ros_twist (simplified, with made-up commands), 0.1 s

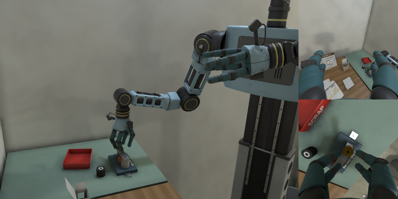R 315 -477 81, 0 0 -100, -99 -11 0, 33, tips 19 -25 131, 19 25 131, -19 25 131, -19 -25 131. L 439 -22 512, 54 -81 -22, -83 -56 3, 112, tips 19 66 131, 19 -66 131, -19 -66 131, -19 66 131. Camera 1020 292 620, -72 -63 -30, -67 74 4

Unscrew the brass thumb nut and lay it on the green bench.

right_twist: {linear: {x: -0.007, y: 0.005, z: -0.023}, angular: {x: 0.00, y: 0.00, z: 0.00}}
right_gripper: {position: 0.034}
right_thumb: {thumb_x: 0.000, thumb_y: 0.000, thumb_z: 0.000}
right_index: {index_x: 0.000, index_y: 0.000, index_z: 0.000}
right_middle: {middle_x: 0.000, middle_y: 0.000, middle_z: 0.000}
right_ring: {ring_x: 0.000, ring_y: 0.000, ring_z: 0.000}
left_twist: {linear: {x: 0.000, y: 0.000, z: 0.000}, angular: {x: 0.00, y: 0.00, z: 0.00}}
left_gripper: {position: 0.112}
left_thumb: {thumb_x: 0.000, thumb_y: 0.000, thumb_z: 0.000}
left_index: {index_x: 0.000, index_y: 0.000, index_z: 0.000}
left_middle: {middle_x: 0.000, middle_y: 0.000, middle_z: 0.000}
left_ring: {ring_x: 0.000, ring_y: 0.000, ring_z: 0.000}
